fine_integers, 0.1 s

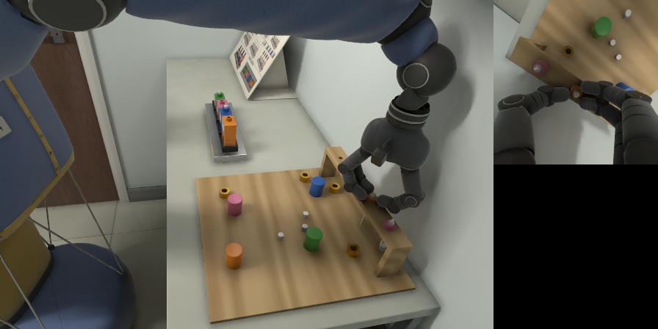R 966 -111 100, 0 0 -100, -77 64 0, 15, tips 0 -21 159, 15 17 160, -15 17 160. Base. Camera 739 -586 531, -4 78 -62, 99 9 5
96642,-11099,10026,13250,-28425,23,1532,0,-2093,15856,1517,1689,16013,-1517,1688,15994,0,0,0

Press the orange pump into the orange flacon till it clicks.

96690,-11079,10021,13240,-28427,57,746,0,-1690,15855,1517,1188,16013,-1517,1188,15994,3,4,-2
